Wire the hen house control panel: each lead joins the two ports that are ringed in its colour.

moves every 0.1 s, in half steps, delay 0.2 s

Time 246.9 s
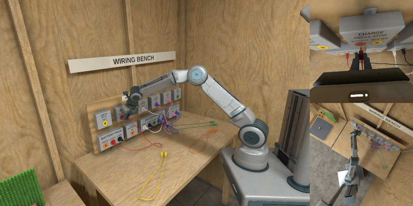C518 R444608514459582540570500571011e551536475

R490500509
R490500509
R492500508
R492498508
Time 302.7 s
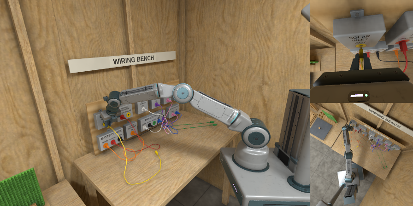C518 R420609492462583540571499570011e530554460

R495492503
R498494507
R498494507
R498494509
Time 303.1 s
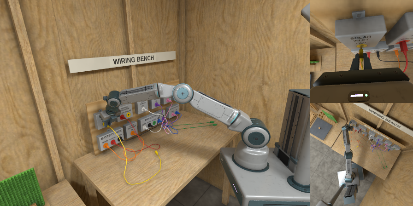C518 R420608492461583540571499571011e530554459

R500494508
R501494510
R501496512
R501496514
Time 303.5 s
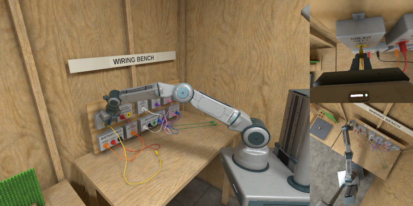C518 R420608492461583540570499571011e530553460

R501498512
R501498512
R501500514
hold
